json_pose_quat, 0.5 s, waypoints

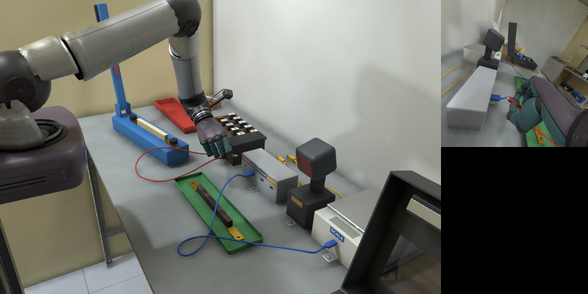R 542 80 75, 25 -39 -89, -24 -91 33, 0, tips 21 37 105, 19 56 108, 7 45 63, -10 43 56, -22 42 51. Base. Camera 127 -727 583, 38 80 -46, 90 -43 0
{"arm": {"position": [0.542, 0.080, 0.075], "rotation": [0.188, 0.966, -0.098, 0.147], "gripper": 0.000, "thumb": [0.021, 0.037, 0.105], "index": [0.019, 0.056, 0.108], "middle": [0.007, 0.045, 0.063], "ring": [-0.010, 0.043, 0.056], "little": [-0.022, 0.042, 0.051]}, "base": [0.000, 0.000, 0.000]}

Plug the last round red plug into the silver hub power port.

{"arm": {"position": [0.558, 0.080, 0.032], "rotation": [0.187, 0.966, -0.098, 0.149], "thumb": [0.020, 0.050, 0.097], "index": [0.022, 0.042, 0.098], "middle": [0.007, 0.046, 0.061], "ring": [-0.010, 0.044, 0.054], "little": [-0.022, 0.043, 0.049]}}
